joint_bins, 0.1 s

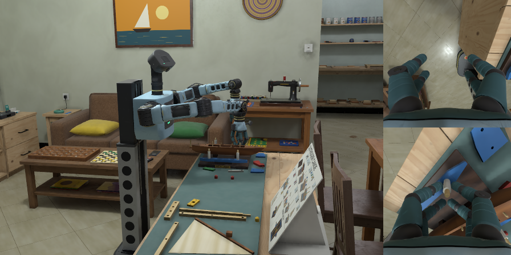R joints 98 -11 -103 54 104 -84 109, 495 102 76, 0 -1 -100, 69 -72 1, 14, tips 19 -15 131, 19 15 131, -19 8 128, -19 -10 128. L joints 100 77 -86 102 -85 102 -64, 440 395 161, 0 0 -100, 1 -100 0, 74, tips 19 45 131, 19 -45 131, -19 -45 131, -19 45 131. Torso joints 610. Base. Camera 694 -2080 687, -21 95 -23, 98 21 -2

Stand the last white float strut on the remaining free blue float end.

128 128 128 128 128 128 128 45 128 128 128 128 128 128 128 131 129 128 126 129 128 128 128 128 128 128 128 170 128 128 128 128 128 128 128 128 128 128 128 128 128 128 128 128
